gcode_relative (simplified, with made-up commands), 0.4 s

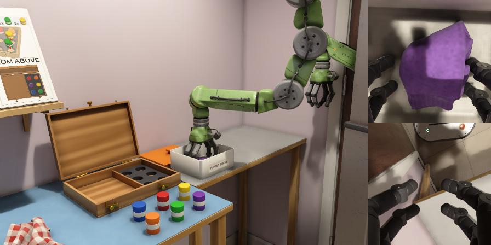R 290 -128 200, 0 0 -100, 8 100 0, 29, tips 18 -22 147, 18 22 146, -18 23 146, -18 -22 146. L 310 435 22, 0 -1 -100, -34 94 -1, 89, tips 18 53 146, 18 -52 146, -18 -52 147, -18 52 146. Base. Camera -759 970 473, 89 -39 -24, -41 -91 -3

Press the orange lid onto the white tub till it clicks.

T2 G91 G1 X0.2 Y0.1 Z52.4 A0.0 B0.0 C0.0 S89.1
